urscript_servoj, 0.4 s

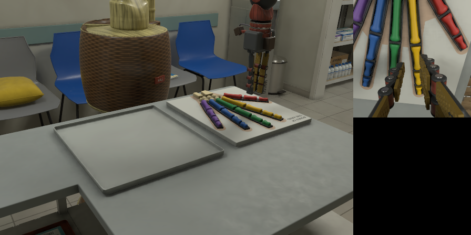R joints 5 28 30 81 0 40 2, 653 -57 922, 1 0 -100, 14 99 0, 26. Torso joints 278. Base. Camera 1137 -1062 1289, -57 72 -40, 78 63 2
servoj([0.0937, 0.4870, 0.5270, 1.4198, 0.0025, 0.6941, 0.0425])
rq_move(205)
set_torso([0.278])
set_base([0.000, 0.000, 0.0000])

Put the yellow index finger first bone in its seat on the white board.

servoj([0.1375, 0.4203, 0.5047, 1.4503, 0.0015, 0.7544, -0.0005])
rq_move(139)
set_base([0.000, 0.000, 0.0001])
